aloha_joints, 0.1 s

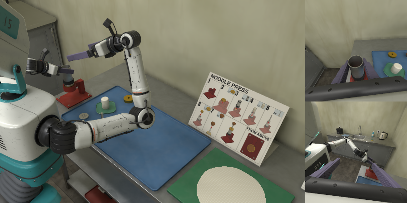R joints 76 29 -17 100 -64 95 -8, 387 -59 1282, -7 91 -40, 100 3 -9, 128. L joints 94 65 -100 123 -147 57 75, 590 255 997, 84 -6 -53, -7 -100 0, 51. Torso joints 335. Base. Camera -464 -866 1880, 70 39 -60, 48 -88 0
[1.644, 1.135, -1.741, 2.153, -2.562, 0.991, 1.304, 0.40, 1.324, 0.501, -0.288, 1.741, -1.123, 1.653, -0.145, 1.00, 0.335, 0.000, 0.000, 0.000]

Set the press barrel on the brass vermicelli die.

[1.626, 1.134, -1.743, 2.150, -2.584, 0.985, 1.315, 0.32, 1.324, 0.501, -0.288, 1.742, -1.122, 1.653, -0.145, 1.00, 0.335, 0.000, 0.000, 0.000]
